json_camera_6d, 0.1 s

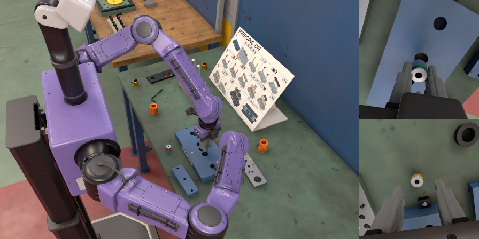R 171 225 1181, 0 70 71, -93 26 -26, 46. L 104 101 1290, 1 70 72, -79 44 -42, 23. Base. Camera 1077, -1 -70 -71
{"right": {"position": [0.171, 0.225, 1.181], "rotation": [0.367, 0.663, -0.653, -0.930, 0.261, -0.257], "gripper": 0.046}, "left": {"position": [0.104, 0.101, 1.290], "rotation": [0.615, 0.561, -0.554, -0.789, 0.444, -0.425], "gripper": 0.023}, "base": [0.000, 0.000, 0.000]}

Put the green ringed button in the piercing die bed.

{"right": {"position": [0.173, 0.227, 1.187], "rotation": [0.392, 0.657, -0.644, -0.920, 0.285, -0.269], "gripper": 0.046}, "left": {"position": [0.102, 0.103, 1.287], "rotation": [0.615, 0.560, -0.555, -0.788, 0.442, -0.428], "gripper": 0.000}, "base": [0.000, 0.000, 0.000]}
